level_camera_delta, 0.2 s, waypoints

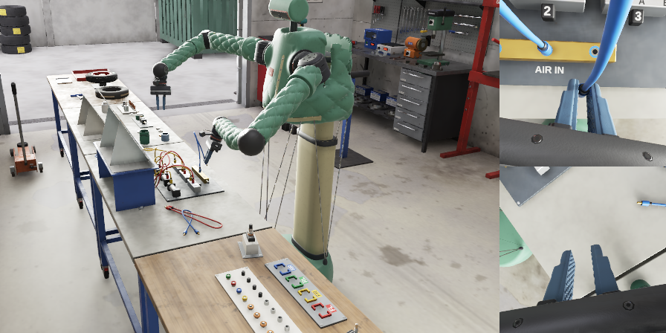R -482 771 2701, 2 94 -33, -100 0 -8, 21. L -208 973 2425, -38 92 -13, -26 2 96, 12. Base. Camera 1866, 1 38 92, 100 -2 0

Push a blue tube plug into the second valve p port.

R500500500 L520477462500522513488 B500500500
